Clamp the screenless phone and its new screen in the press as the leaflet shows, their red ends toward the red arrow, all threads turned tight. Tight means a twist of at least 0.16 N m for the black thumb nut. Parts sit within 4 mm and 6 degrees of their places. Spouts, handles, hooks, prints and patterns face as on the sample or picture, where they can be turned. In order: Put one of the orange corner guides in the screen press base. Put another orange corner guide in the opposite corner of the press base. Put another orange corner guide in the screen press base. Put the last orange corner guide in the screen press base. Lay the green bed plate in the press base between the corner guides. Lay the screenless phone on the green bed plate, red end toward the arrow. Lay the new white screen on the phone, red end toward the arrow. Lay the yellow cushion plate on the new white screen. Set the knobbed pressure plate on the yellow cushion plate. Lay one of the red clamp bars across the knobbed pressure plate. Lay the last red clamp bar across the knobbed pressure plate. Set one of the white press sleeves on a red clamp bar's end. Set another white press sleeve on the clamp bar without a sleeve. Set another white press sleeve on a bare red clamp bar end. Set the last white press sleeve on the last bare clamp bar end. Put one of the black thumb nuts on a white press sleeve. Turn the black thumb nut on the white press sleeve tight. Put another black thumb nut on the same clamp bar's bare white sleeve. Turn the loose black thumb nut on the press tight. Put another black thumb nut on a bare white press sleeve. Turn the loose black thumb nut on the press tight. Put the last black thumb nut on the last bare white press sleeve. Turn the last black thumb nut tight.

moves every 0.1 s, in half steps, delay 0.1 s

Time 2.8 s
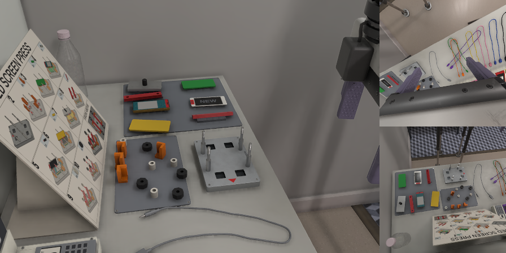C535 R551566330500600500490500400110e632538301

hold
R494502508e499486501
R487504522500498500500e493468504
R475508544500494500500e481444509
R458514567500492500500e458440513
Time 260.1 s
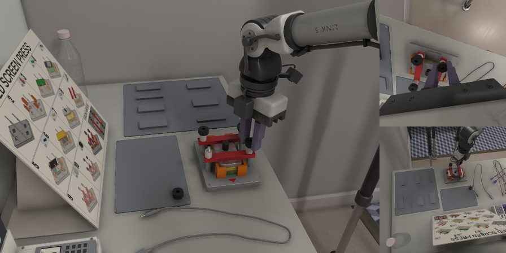C535 R533615393499600500536501407021e590521331

R501500501500612500500
R501500501500614500500
R501500501500614500500
R501500501500606500510
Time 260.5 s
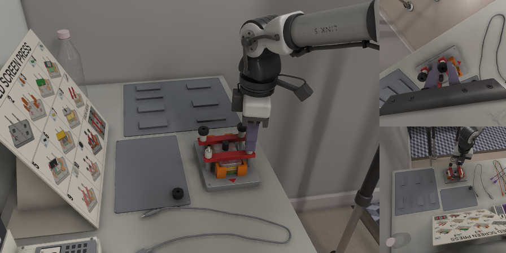C535 R533615393500600501465501406021e590522331

R501500501500566500509
R501500501500524500500
R501500501500504500500
hold
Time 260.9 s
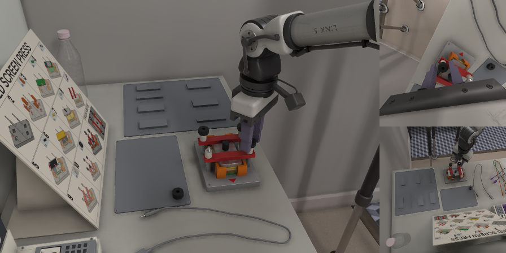C535 R533615394500600501439500420030e590522331

hold
R499500499500492500500
R499500499500456500500
R500500500500416500500
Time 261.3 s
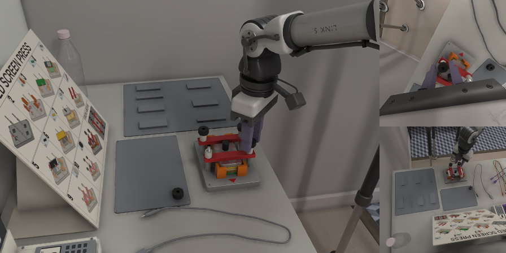C535 R533615394500600501450500413030e590522331

R500500500500398500500
R500500500500394500500
R500500500499392499500
R500500500499392499500e499504499
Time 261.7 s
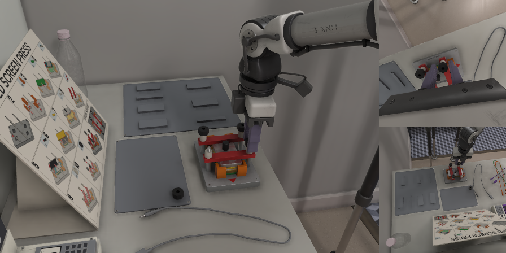C535 R533615394500600500524500403030e589521331

R500500500500392500500
R500500500500394500500
R500500500500394500500
R500500500500392500500
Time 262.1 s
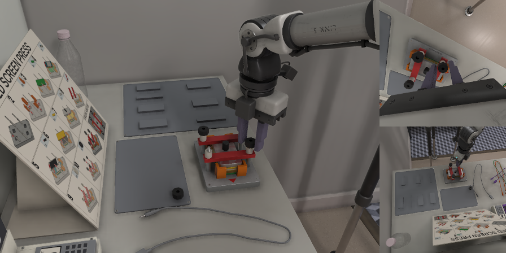C535 R533615394500600500586500448030e589522331

R500500500500392500500
R500500500500392500500
R500500500500394500500
R500500500500394500500e503504497
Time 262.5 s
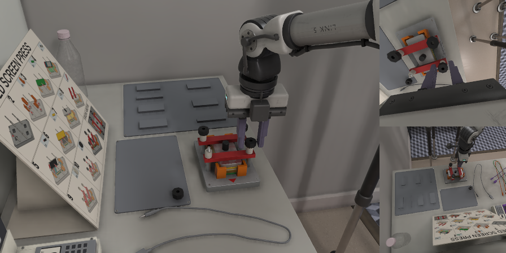C535 R533615394500600500597500524030e589521331

R500500500500392500500
R500500500500392500500
R500500500500394500500
R500500500500394500500
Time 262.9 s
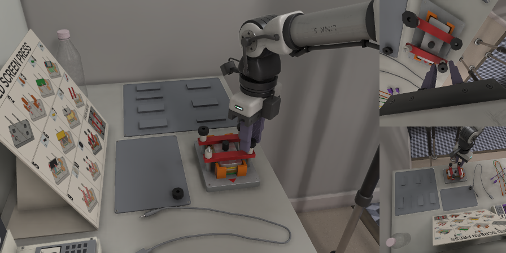C535 R533615394500600501552500586030e590521331

R500500500500392500500
R500500500500392500500
R500500500500392500500e500504500
R500500500499394499500
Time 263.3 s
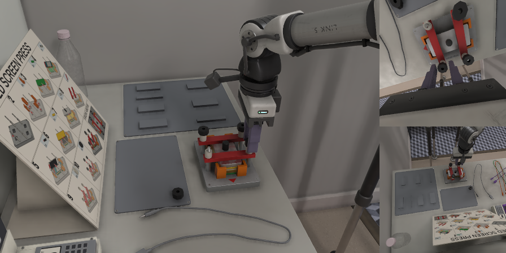C535 R533615394500600501466499594030e590521331

R500500500499394499500
R500500500500392500500
R500500500500392500500
R500500500500392500500e501504499
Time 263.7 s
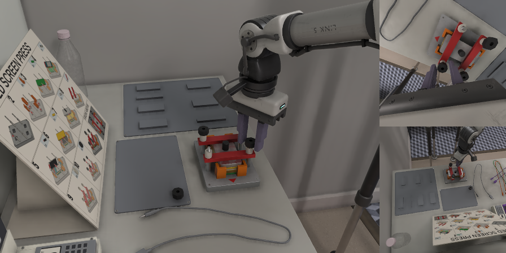C535 R533615394500600501414500551030e590521331

R500500500500394500500
R501500501500400500500
R500500500500436500500
R500500500
